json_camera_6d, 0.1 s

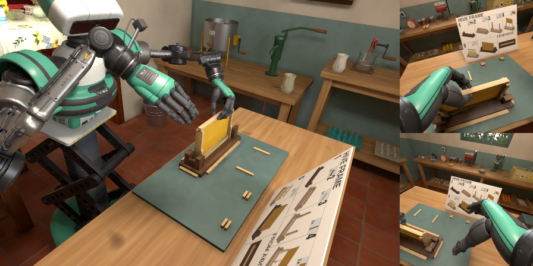R -64 -67 642, 28 55 79, 82 29 -49, 96, tips 15 -12 123, 21 106 124, 4 106 125, -13 107 122, -28 104 102. L 66 -66 939, -30 94 15, -86 -34 39, 9, tips 15 -35 124, 24 -58 126, 6 -59 125, -10 -42 56, -22 -42 51. Base. Camera 629, 7 -84 -54
{"right": {"position": [-0.064, -0.067, 0.642], "rotation": [0.498, -0.784, 0.370, 0.820, 0.288, -0.494], "gripper": 0.096, "thumb": [0.015, -0.012, 0.123], "index": [0.021, 0.106, 0.124], "middle": [0.004, 0.106, 0.125], "ring": [-0.013, 0.107, 0.122], "little": [-0.028, 0.104, 0.102]}, "left": {"position": [0.066, -0.066, 0.939], "rotation": [-0.412, 0.011, -0.911, -0.860, -0.336, 0.385], "gripper": 0.009, "thumb": [0.015, -0.035, 0.124], "index": [0.024, -0.058, 0.126], "middle": [0.006, -0.059, 0.125], "ring": [-0.010, -0.042, 0.056], "little": [-0.022, -0.042, 0.051]}, "base": [0.000, 0.000, 0.000]}

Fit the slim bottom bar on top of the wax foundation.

{"right": {"position": [-0.064, -0.067, 0.642], "rotation": [0.498, -0.784, 0.370, 0.820, 0.288, -0.494], "gripper": 0.096, "thumb": [0.015, -0.012, 0.123], "index": [0.021, 0.106, 0.124], "middle": [0.004, 0.106, 0.125], "ring": [-0.013, 0.107, 0.122], "little": [-0.028, 0.104, 0.102]}, "left": {"position": [0.066, -0.062, 0.942], "rotation": [-0.414, 0.010, -0.910, -0.860, -0.333, 0.387], "gripper": 0.000, "thumb": [0.017, -0.053, 0.118], "index": [0.022, -0.048, 0.123], "middle": [0.005, -0.051, 0.121], "ring": [-0.011, -0.042, 0.057], "little": [-0.021, -0.041, 0.052]}, "base": [0.000, 0.000, 0.000]}
